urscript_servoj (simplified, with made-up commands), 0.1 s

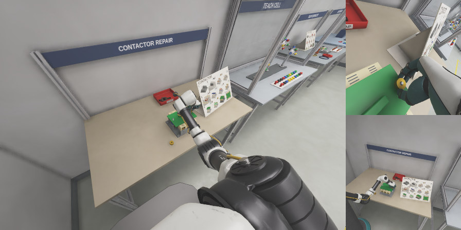R joints 25 22 78 -11 -83 57, 519 -481 115, 1 0 -100, 45 -89 0, 20, tips 11 30 123, 24 65 125, 6 64 125, -9 41 57, -21 40 53. Torso joints 455. Base. Head -31 46. Camera 61 -47 709, 59 -36 -72, -52 -85 0
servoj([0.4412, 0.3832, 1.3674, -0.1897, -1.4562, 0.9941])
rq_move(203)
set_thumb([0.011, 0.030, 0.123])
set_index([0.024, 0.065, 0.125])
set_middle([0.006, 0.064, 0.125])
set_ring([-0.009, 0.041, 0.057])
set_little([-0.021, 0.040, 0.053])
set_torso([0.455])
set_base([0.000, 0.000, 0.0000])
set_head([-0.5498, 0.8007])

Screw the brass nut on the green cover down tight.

servoj([0.6251, 0.2880, 1.0864, -0.4078, -1.6370, 1.4053])
rq_move(246)
set_thumb([0.020, 0.044, 0.119])
set_index([0.022, 0.056, 0.123])
set_middle([0.006, 0.056, 0.122])
set_little([-0.021, 0.040, 0.052])
set_base([0.000, 0.000, -0.0002])
